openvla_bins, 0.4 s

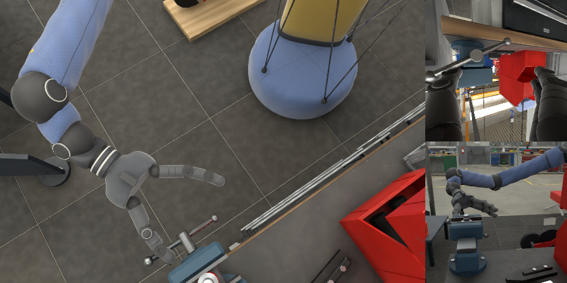R -46 148 621, 82 57 12, 54 -82 17, 152, tips 0 -85 179, 15 90 178, -15 90 178. Camera 1586, 0 -28 -96

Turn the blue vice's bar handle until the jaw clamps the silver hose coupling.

129 127 123 119 123 128 255 128 124 125 128 128 128 128 128 128
